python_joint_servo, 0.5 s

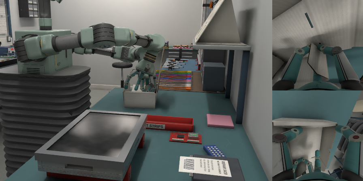R joints 103 6 -111 62 -102 123 28, 511 -62 79, -34 -17 -93, -90 33 27, 102, tips 0 -54 146, 53 31 146, -53 30 147. L joints 76 25 -72 92 -144 117 127, 546 97 16, 9 -9 -99, -23 97 -11, 0, tips 0 6 144, 4 -8 145, -7 -6 146. Torso joints 266. Base. Camera 755 -1368 404, -18 95 -24, 98 19 1
right.servo_j([1.792, 0.100, -1.934, 1.090, -1.784, 2.140, 0.485])
right.gripper.move(0.102)
right.move_thumb(0.000, -0.054, 0.146)
right.move_index(0.053, 0.031, 0.146)
right.move_middle(-0.053, 0.030, 0.147)
left.servo_j([1.331, 0.445, -1.254, 1.604, -2.509, 2.044, 2.221])
left.gripper.move(0.000)
left.move_thumb(0.000, 0.006, 0.144)
left.move_index(0.004, -0.008, 0.145)
left.move_middle(-0.007, -0.006, 0.146)
torso.move(0.266)
base.move(0.000, 0.000, 0.000)

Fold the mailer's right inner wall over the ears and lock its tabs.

right.servo_j([1.790, 0.096, -1.940, 1.077, -1.789, 2.142, 0.488])
right.gripper.move(0.112)
right.move_thumb(0.000, -0.068, 0.146)
left.servo_j([1.300, 0.438, -1.267, 1.580, -2.513, 2.025, 2.214])
left.move_thumb(0.000, -0.004, 0.139)
left.move_index(-0.009, 0.005, 0.136)
left.move_middle(0.008, 0.004, 0.136)
